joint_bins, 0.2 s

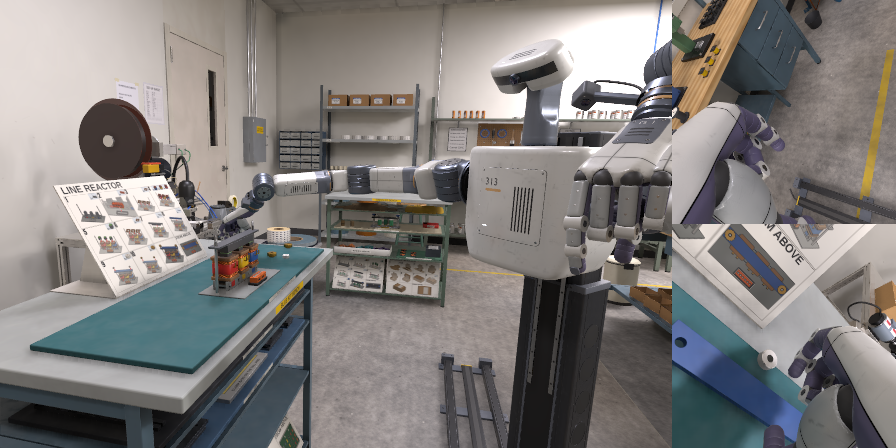R joints 70 81 -74 62 63 -55 30, 501 -765 906, -10 -12 -99, 73 -68 0, 30, tips 16 16 109, 16 78 109, 6 44 75, -10 40 66, -22 39 60. L joints 126 81 -97 117 86 -83 36, 470 370 1124, 0 0 -100, -100 0 0, 45, tips 15 -6 124, 15 -88 126, 7 -44 74, -10 -40 66, -21 -39 60. Torso joints 647. Base. Camera 905 588 1223, -50 -85 -18, -87 50 2

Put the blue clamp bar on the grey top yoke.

124 127 126 125 126 134 128 56 128 132 129 128 124 130 128 128 126 128 128 127 129 129 126 128 128 128 128 128 128 128 119 128 128 128 128 128 128 128 128 128 128 128 128 128 128 128 128 128 128 128
